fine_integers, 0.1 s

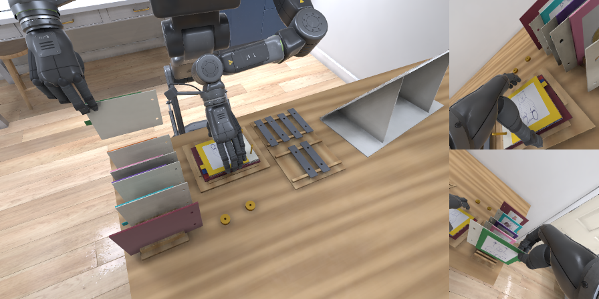R 434 -320 236, 1 0 -100, 99 10 1, 0, tips 15 40 124, 23 54 125, 7 54 125, -10 42 57, -22 41 51. L 477 -57 26, 4 2 -100, -100 -9 -4, 96, tips 17 25 116, 21 -119 116, 4 -119 117, -13 -117 116, -28 -113 96. Base. Camera 870 -165 556, -59 18 -79, 30 96 0
43435,-32018,23568,20980,23294,56,0,1480,4014,12404,2290,5389,12545,661,5404,12453,-980,4166,5662,-2167,4121,5133,47663,-5748,2624,-22887,20945,-272,9600,1704,2473,11623,2086,-11855,11583,373,-11868,11721,-1276,-11721,11571,-2818,-11333,9573,0,0,0

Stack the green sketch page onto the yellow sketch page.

43390,-31975,25240,20996,23313,19,0,1798,6467,11342,2041,4075,11964,559,4398,11940,-1058,4232,5596,-2124,4095,5148,47673,-5757,4718,-22883,20943,-261,9600,1484,2883,11405,2084,-12219,11295,378,-12275,11445,-1276,-12321,11071,-2887,-11883,9061,15,11,5
